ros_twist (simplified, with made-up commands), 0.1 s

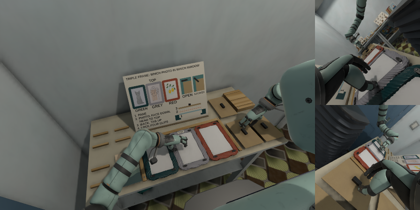R 378 -296 62, 0 1 -100, -1 100 1, 30, tips 13 18 104, 17 61 105, 3 61 105. L 387 48 36, 0 -38 -93, 1 93 -38, 34, tips 13 -16 104, 18 -63 105, 3 -63 105. Base. Camera 82 198 659, 69 -14 -71, -27 -96 -7

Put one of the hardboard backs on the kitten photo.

right_twist: {linear: {x: 0.000, y: 0.000, z: 0.000}, angular: {x: 0.00, y: 0.00, z: 0.00}}
right_gripper: {position: 0.030}
right_thumb: {thumb_x: 0.000, thumb_y: 0.000, thumb_z: 0.000}
right_index: {index_x: 0.000, index_y: 0.000, index_z: 0.000}
right_middle: {middle_x: 0.000, middle_y: 0.000, middle_z: 0.000}
left_twist: {linear: {x: 0.000, y: 0.000, z: 0.000}, angular: {x: 0.00, y: 0.00, z: 0.00}}
left_gripper: {position: 0.034}
left_thumb: {thumb_x: 0.000, thumb_y: 0.000, thumb_z: 0.000}
left_index: {index_x: 0.000, index_y: 0.000, index_z: 0.000}
left_middle: {middle_x: 0.000, middle_y: 0.000, middle_z: 0.000}
cmd_vel: {linear: {x: 0.000, y: 0.000}, angular: {z: 0.00}}
